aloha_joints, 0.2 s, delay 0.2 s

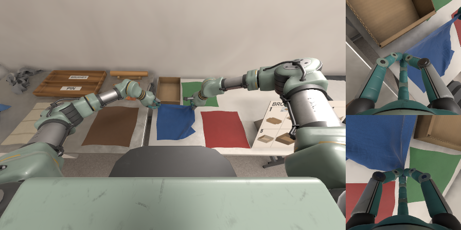R joints 87 28 -124 90 84 -45 105, 571 -137 878, 27 19 -94, 91 -37 19, 1, tips 0 -9 146, 6 5 147, -8 2 147. L joints 59 34 -77 83 -119 60 -64, 572 100 881, 21 -48 -85, -7 -88 48, 0, tips 0 6 148, 8 -6 149, -6 -3 149. Torso joints 472. Base. Head 0 57. Camera 97 0 1494, 54 0 -84, 0 -100 0
[1.025, 0.600, -1.351, 1.457, -2.075, 1.053, -1.122, 0.00, 0.000, 0.006, 0.148, 0.008, -0.006, 0.149, -0.006, -0.003, 0.149, 1.524, 0.497, -2.164, 1.565, 1.468, -0.780, 1.837, 0.00, 0.000, -0.009, 0.146, 0.006, 0.005, 0.147, -0.008, 0.002, 0.147, 0.472, 0.000, 0.000, 0.000, -0.002, 0.994]

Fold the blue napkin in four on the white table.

[1.013, 0.581, -1.336, 1.388, -2.063, 1.012, -1.157, 0.11, 0.000, -0.011, 0.139, -0.014, 0.009, 0.134, 0.016, 0.009, 0.134, 1.505, 0.371, -2.161, 1.477, 1.436, -0.990, 2.078, 0.03, 0.000, 0.005, 0.139, -0.012, -0.007, 0.135, 0.011, -0.007, 0.135, 0.471, 0.000, 0.000, 0.000, -0.002, 0.994]
